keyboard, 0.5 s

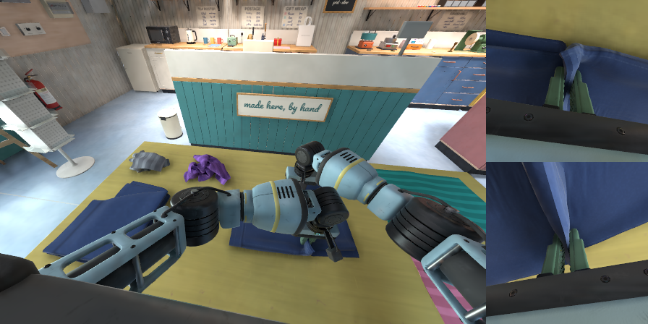R 221 553 414, 0 100 0, -99 0 11, 8. L 207 552 215, 1 100 0, -99 1 10, 9. Base. Head 9 43. Camera 1369, 0 68 73, 100 0 0

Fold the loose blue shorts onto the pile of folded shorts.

R> r18 s1 x1 L> a1 r17 x4
